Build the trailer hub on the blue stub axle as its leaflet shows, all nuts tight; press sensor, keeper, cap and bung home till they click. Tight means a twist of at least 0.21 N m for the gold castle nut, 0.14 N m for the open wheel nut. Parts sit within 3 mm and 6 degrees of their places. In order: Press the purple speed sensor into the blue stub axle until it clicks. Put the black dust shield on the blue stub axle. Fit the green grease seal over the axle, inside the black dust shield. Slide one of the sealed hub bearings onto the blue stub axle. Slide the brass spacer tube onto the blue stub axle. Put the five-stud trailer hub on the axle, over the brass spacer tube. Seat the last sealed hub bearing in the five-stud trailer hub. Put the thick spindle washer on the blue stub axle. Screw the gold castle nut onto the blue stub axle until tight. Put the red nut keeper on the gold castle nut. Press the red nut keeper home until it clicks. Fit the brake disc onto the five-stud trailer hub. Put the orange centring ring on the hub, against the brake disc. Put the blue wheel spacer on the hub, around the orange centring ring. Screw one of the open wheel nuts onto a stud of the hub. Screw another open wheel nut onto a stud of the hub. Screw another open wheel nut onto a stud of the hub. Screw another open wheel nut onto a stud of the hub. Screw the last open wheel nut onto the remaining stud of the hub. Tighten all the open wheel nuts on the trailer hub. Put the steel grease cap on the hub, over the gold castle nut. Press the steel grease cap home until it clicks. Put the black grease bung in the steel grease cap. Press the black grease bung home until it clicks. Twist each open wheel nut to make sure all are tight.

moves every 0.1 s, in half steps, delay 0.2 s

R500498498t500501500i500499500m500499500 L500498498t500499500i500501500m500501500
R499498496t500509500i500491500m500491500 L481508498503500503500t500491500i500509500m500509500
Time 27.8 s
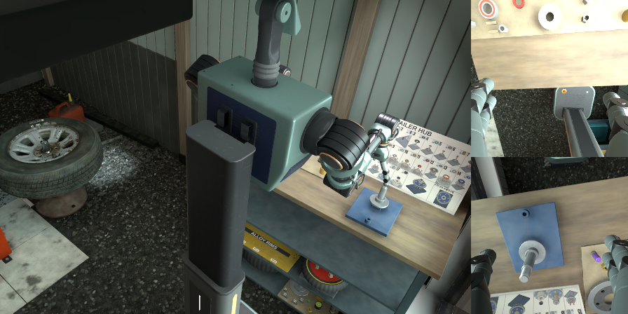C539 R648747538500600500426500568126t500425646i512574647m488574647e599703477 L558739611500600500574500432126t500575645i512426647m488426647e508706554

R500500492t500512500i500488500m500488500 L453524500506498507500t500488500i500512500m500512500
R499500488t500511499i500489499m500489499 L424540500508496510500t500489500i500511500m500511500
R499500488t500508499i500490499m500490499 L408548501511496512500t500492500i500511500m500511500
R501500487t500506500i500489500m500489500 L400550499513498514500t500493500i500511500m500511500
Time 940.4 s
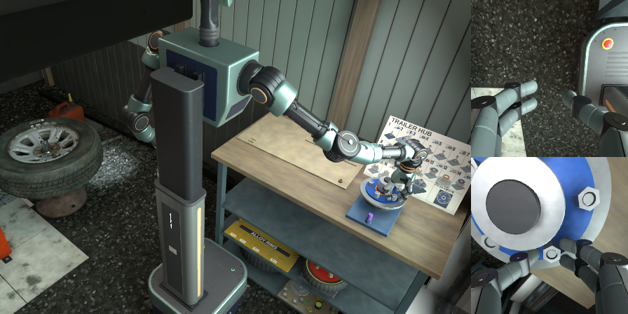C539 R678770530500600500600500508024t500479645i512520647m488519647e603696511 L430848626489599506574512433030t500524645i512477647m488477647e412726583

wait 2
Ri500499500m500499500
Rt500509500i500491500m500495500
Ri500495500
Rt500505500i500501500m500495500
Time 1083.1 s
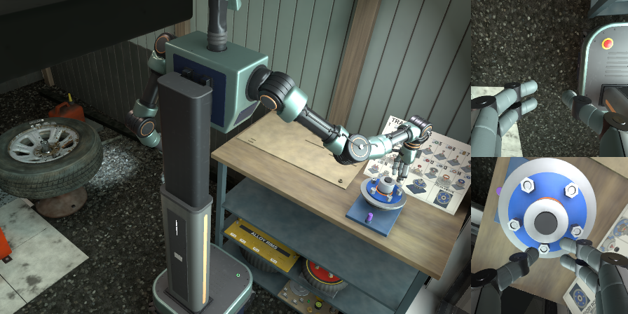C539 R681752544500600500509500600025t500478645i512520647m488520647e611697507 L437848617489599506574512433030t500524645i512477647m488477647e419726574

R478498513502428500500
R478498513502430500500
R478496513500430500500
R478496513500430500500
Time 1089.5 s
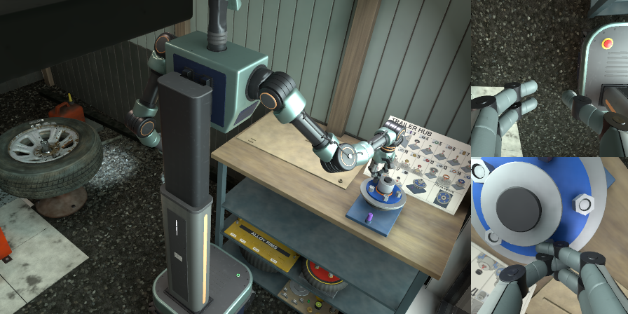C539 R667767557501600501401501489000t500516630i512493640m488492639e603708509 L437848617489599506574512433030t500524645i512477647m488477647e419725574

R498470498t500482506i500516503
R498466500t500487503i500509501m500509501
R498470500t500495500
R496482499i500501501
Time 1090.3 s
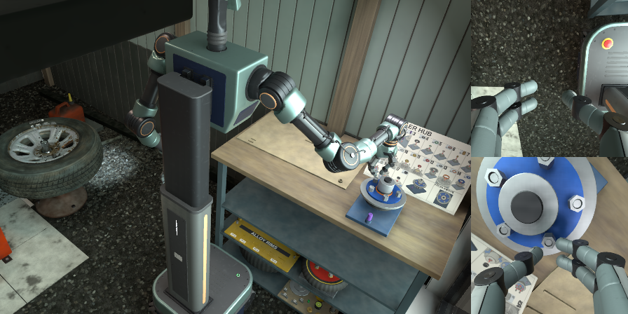C539 R667759557501600501401502489015t500484646i512516646m488515646e604705507 L437848617489599506574512433030t500524645i512477647m488477647e419725574

hold
R498498500500502500500t500495500i500504500m500504500
R507502505500518500500t500494500i500506500m500506500
R516506509500536500500
R525508511498552500500
R529510512498560502500
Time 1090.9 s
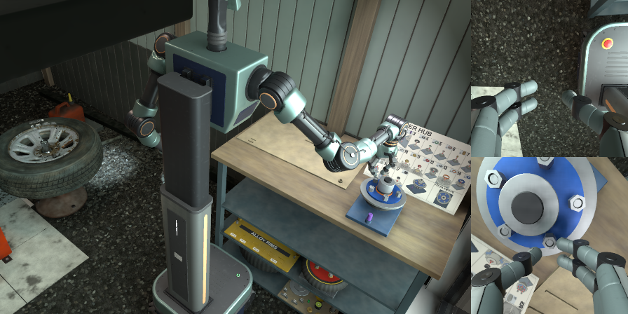C539 R668760557501600501400501494020t500481646i512518646m488518646e604705508 L437848617489599506574512433030t500524645i512477647m488477647e419725574

R532506507500566502500
R533502499500566500500
R533500491500566498500
R530498485500564498500
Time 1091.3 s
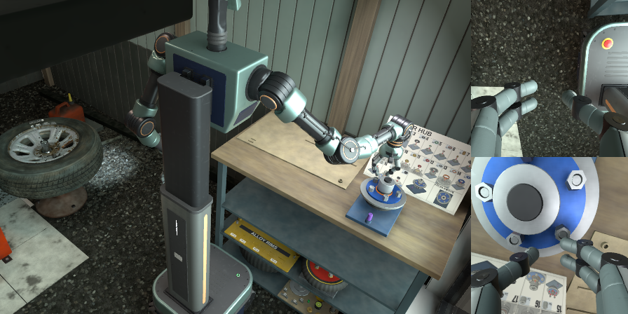C539 R674762560500600500406500534025t500479645i512521646m488521647e607705518 L437848617489599506574512433030t500524645i512477647m488477647e419725574

R526498480500564498500
R524498478500562500500
R520500479500554500500
R515500483500542500500
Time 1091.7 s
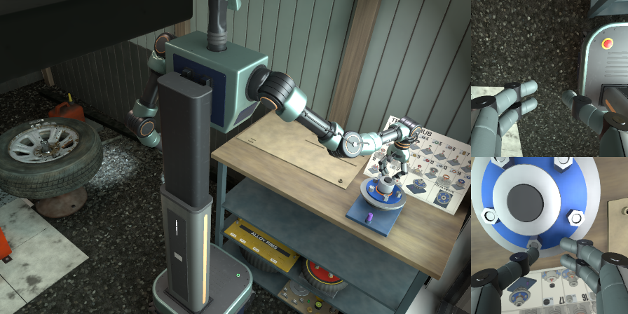C539 R681763557500600500432500574025t500479645i512521646m488521647e610701522 L437848617489599506574512433030t500524645i512477647m488477647e419725574

R506498489500524498500
hold
hold
hold
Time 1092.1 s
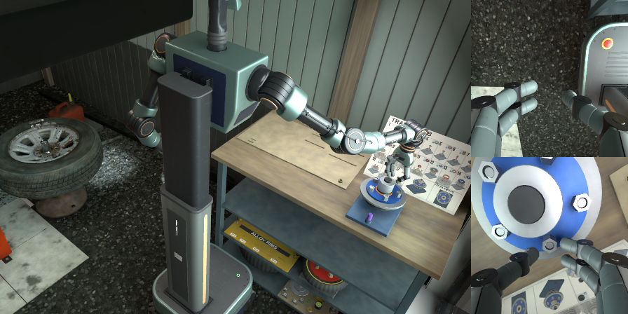C539 R685763554500600500458500591025t500479645i512521646m488521647e611699523 L437848617489599506574512433030t500524645i512477647m488477647e419725574

R498512498
R498526498
R496528499
R496522499500500500500
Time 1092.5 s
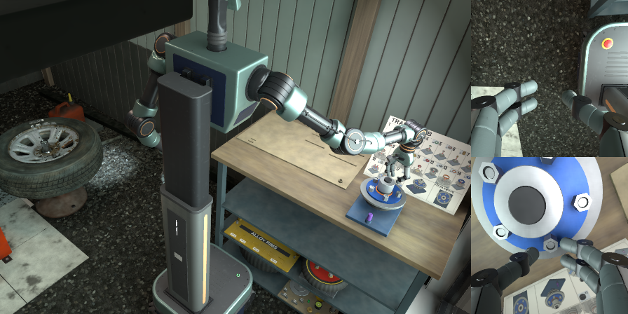C539 R685764553500600500458500591025t500479645i512521646m488521647e611699523 L437848617489599506574512433030t500524645i512477647m488477647e419725574

R496514499
hold
hold
hold
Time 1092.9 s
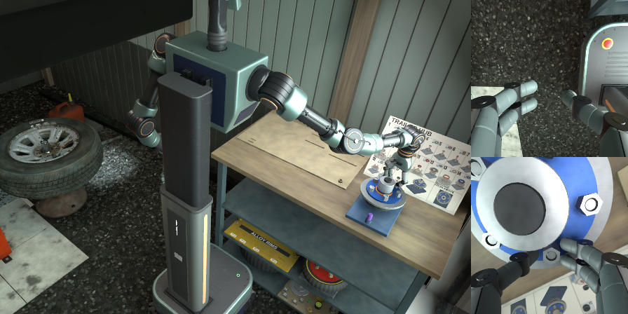C539 R684769553500600500458500591025t500479645i512521646m488521647e611700525 L437848617489599506574512433030t500524645i512477647m488477647e419725574

R498496500t500508500i500492500m500492500
R500496500t500504499i500498499m500497499
Rt500516494i500488496m500488496
Rt500505500i500501500m500495500
Rt500497501m500498501
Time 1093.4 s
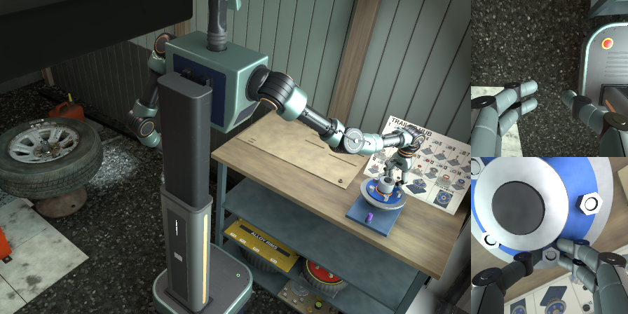C539 R684769553500600500458500591016t500484645i512517646m488516646e611699525 L437848617489599506574512433030t500524645i512477647m488477647e419725574

Rt500494502m500499502
Rt500508497i500494498m500495498
Rt500525488i500482493m500484492
Rt500501500i500500501m500499500
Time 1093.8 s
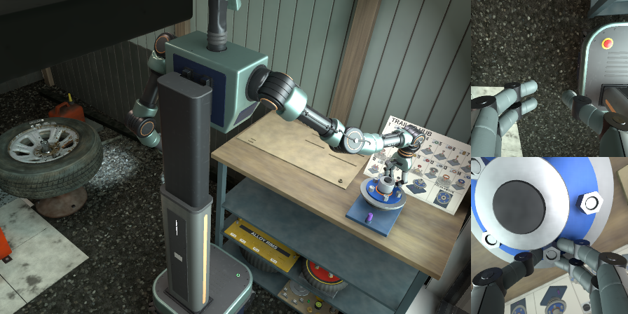C539 R685769553500600500458500591014t500484645i512517646m488512646e611699525 L437848617489599506574512433030t500524645i512477647m488477647e419725574

Rt500510495i500491497m500492497
Rt500519489i500482492m500484493
Rt500522488i500481492m500483492
hold
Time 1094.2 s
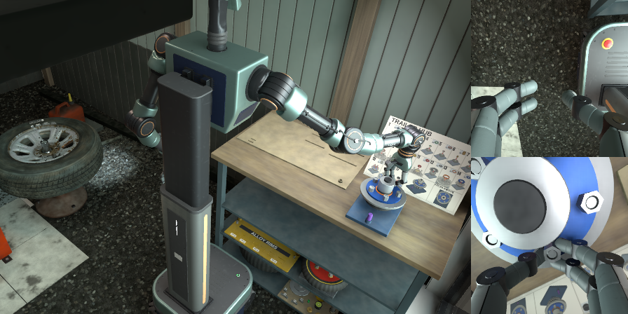C539 R685769553500600500458500591004t500490644i512514646m488507645e611699525 L437848617489599506574512433030t500524645i512477647m488477647e419725574

hold
Ri500481491
Rm500483492
Rt500523487i500479491m500482491
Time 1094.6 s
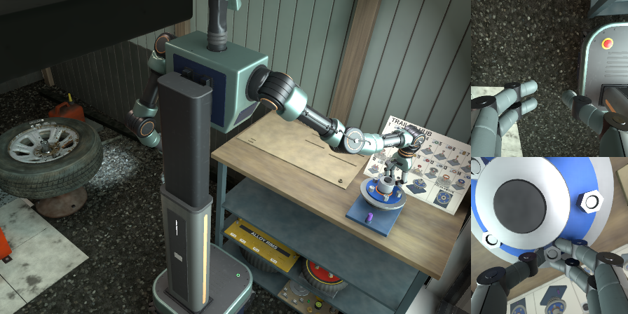C539 R685769553500600500458500591004t500490644i512515646m488507645e611699525 L437848617489599506574512433030t500524645i512477647m488477647e419725574

Rt500527484i500476489m500479489
R496498501498508500500t500530481i500473487m500477487
R496498501498518500500t500531479i500472486m500475486
R496498501500524500500t500531480m500476486
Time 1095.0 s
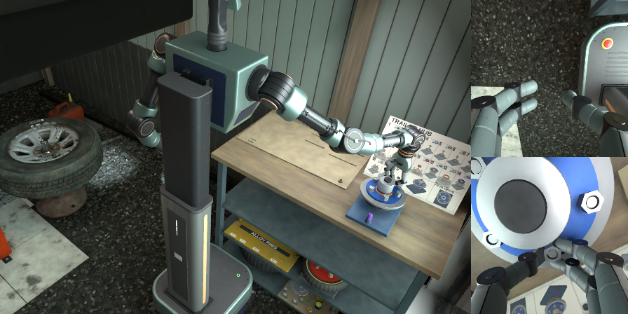C539 R685769553500600500459500591005t500489644i512515646m488507645e611699525 L437848617489599506574512433030t500524645i512477647m488477647e419725574

R496498501500526500500i500473486
R496498499498526500500t500529481m500477487
R494500501498524500500t500525484i500472486m500489494
R495500503500522500500t500522486i500474487m500492496
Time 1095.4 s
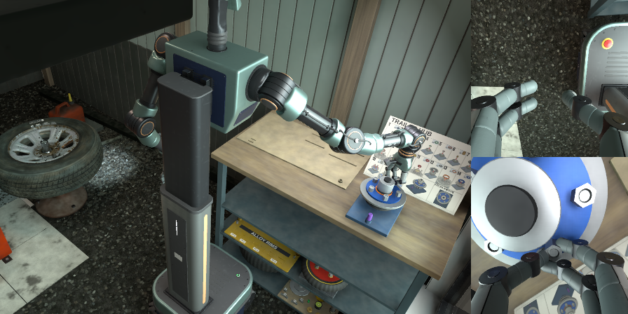C539 R685769553500600500474500597000t500493642i512516646m488495639e611699525 L437848617489599506574512433030t500524645i512477647m488477647e419725574

R495500503500522498500t500521488i500476489m500494497
R497500503500520498500t500519489i500477490m500498499
Rt500517491i500478491m500499500
Rt500515492i500479492m500500501
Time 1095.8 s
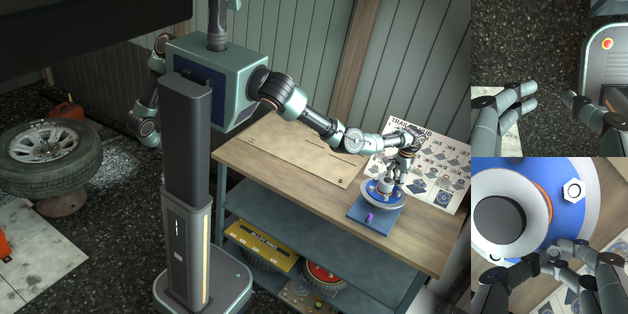C539 R685769553500600500490500600000t500493642i512516646m488492639e611699525 L437848617489599506574512433030t500524645i512477647m488477647e419725574

Ri500480492m500501500
Rt500514493i500480492m500501500
R497492503t500507497i500489497
R500476502t500501500i500499500m500499500
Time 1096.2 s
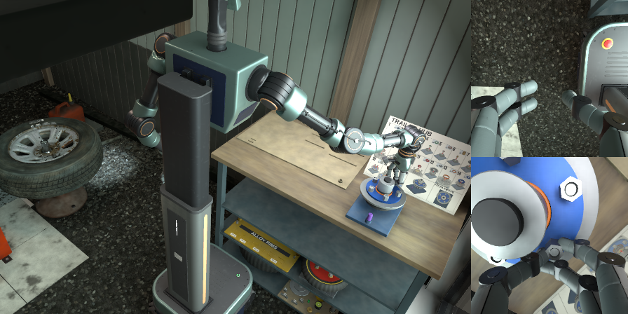C539 R685769553500600500493500600000t500492643i512518647m488493639e611699525 L437848617489599506574512433030t500524645i512477647m488477647e419725574

R502464502t500499499i500500499m500501500
R502460500t500498499i500502499m500502500
R497474497t500497500i500500499m500508502
R497486497t500496502i500498500m500515505
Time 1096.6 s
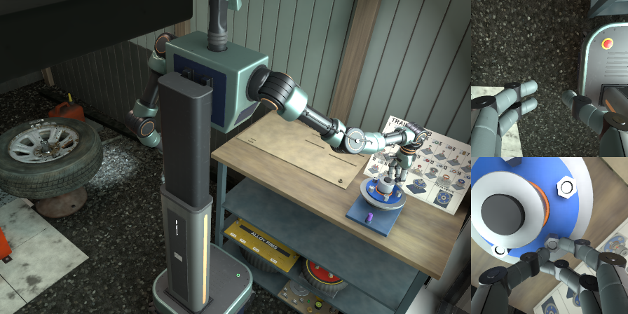C539 R685765553500600500493500600000t500492643i512518647m488493639e611699524 L437848617489599506574512433030t500524645i512477647m488477647e419725574

Rt500495502i500496500m500517506
Rt500495502i500496500m500515506
hold
Rm500505502
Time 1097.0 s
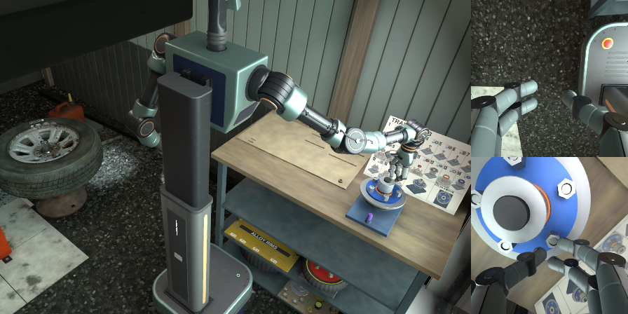C539 R685762553500600500493500600007t500487644i512516647m488507644e612698523 L437848617489599506574512433030t500524645i512477647m488477647e419725574

hold
R499496494500508500500t500493500i500506500m500508500
R503496485500524500500m500507500
R509496476500540500500
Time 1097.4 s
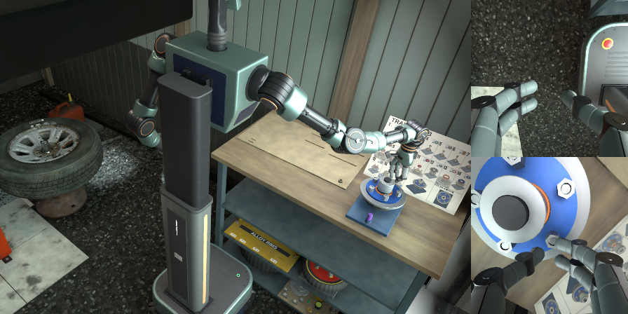C539 R685762553500600500493500600012t500485645i512515647m488514646e612698523 L437848617489599506574512433030t500524645i512477647m488477647e419725574

R511498467500552500500
R508498463500558500500
R502498461500560500500
R494498462500558500500
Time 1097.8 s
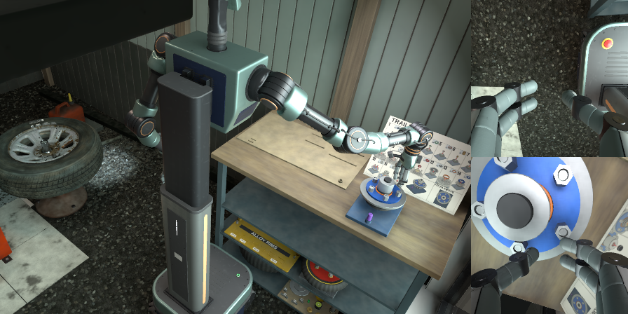C539 R688762547500600500524500597025t500479645i512520647m488520646e613697522 L437848617489599506574512433030t500524645i512477647m488477647e419725574

R488498464500560500500
R485500467500554500500
R486500472500544500500
R490498484500528500500
